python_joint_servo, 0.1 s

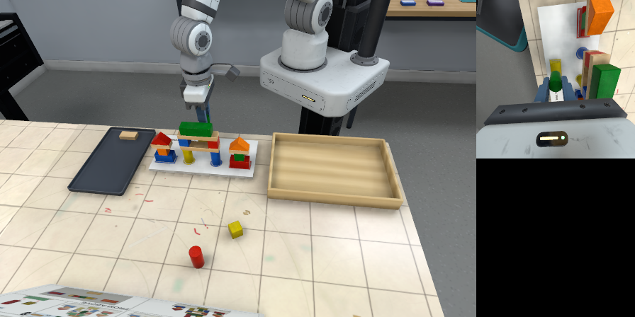R joints -1 24 122 0 34 54, 495 8 95, -1 0 -100, 80 61 -1, 23. Torso joints 437. Base. Camera 847 527 566, -47 -53 -71, -72 70 -4
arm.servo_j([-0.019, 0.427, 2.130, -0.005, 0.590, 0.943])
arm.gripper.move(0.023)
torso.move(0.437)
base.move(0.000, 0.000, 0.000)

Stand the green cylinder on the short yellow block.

arm.servo_j([-0.018, 0.440, 2.128, -0.005, 0.579, 0.942])
arm.gripper.move(0.000)
